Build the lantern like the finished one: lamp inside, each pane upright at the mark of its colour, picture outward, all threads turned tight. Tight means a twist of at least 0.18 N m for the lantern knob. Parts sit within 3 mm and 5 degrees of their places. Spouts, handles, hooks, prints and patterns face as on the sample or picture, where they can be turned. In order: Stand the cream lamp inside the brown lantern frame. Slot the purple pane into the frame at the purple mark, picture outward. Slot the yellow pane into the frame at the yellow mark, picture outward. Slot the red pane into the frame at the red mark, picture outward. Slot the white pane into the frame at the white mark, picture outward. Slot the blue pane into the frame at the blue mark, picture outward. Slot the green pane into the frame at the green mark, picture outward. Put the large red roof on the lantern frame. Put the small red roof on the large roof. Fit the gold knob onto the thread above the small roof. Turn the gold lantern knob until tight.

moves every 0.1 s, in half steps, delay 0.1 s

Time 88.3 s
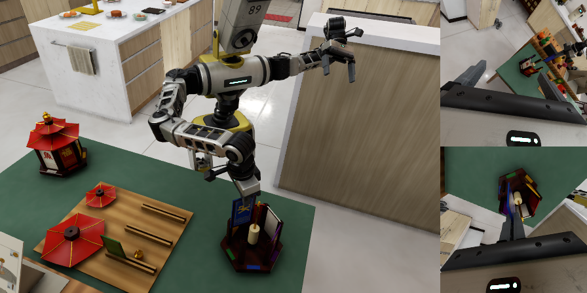C539 R522661389516599506466500594003e460626433 L608614496498559419408468479110e626631591

R541502471500536500500
R539506473500534500500
R535514476500530500500
R528524480498526500500
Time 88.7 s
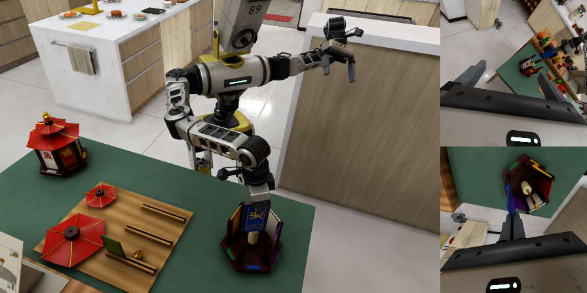C539 R530662383517599502492500600003e472623434 L608614496498559419408468479110e626631591

R517526488498516500500
R507524495
R502514498
hold
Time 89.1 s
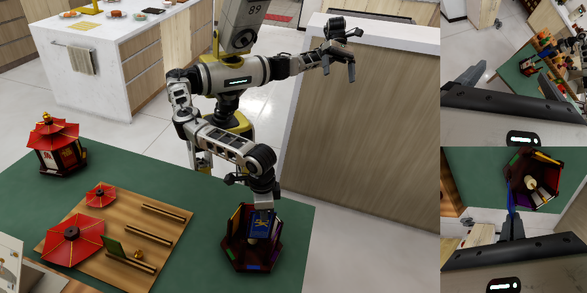C539 R533667381517599499502501600003e477625435 L608614496498559419408468479110e626631590

hold
R498506500
R498514500502502500500
R498518500
R500518500500500498500
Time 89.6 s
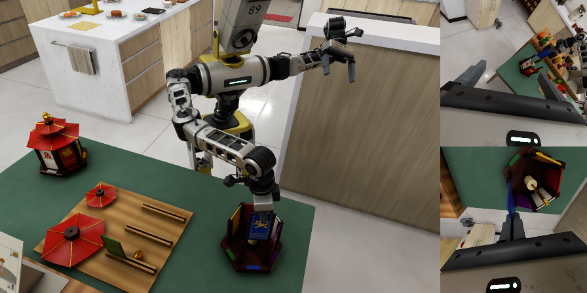C539 R533669381517599500502500600003e477626434 L608614496498559419408468479110e626631591

R500518498
R500520500
R500530500
R500540500
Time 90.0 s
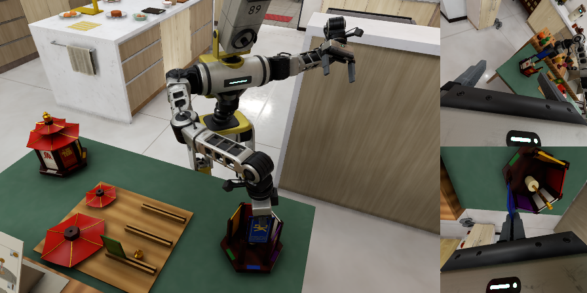C539 R533673381518598499502500600003e475629434 L608614496498559419408468479110e626631591

R500552500
R500562500
R500568500
R500568500
